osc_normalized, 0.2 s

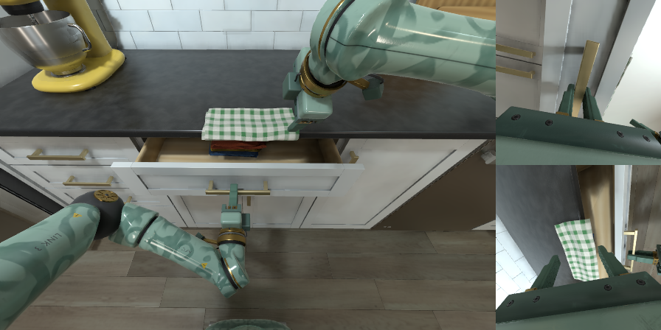R 553 -99 266, 56 9 -83, -83 0 -56, 72. L 485 39 41, 100 0 0, 0 0 100, 17. Base. Head 0 50. Camera 195 0 504, 64 0 -77, 0 -100 0

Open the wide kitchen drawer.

[0.000, 0.000, 0.000, 0.000, 0.000, 0.000, -0.31, 0.000, 0.000, 0.000, 0.000, 0.000, 0.000, 1.00, -0.320, 0.000, 0.000, 0.000, 0.000]
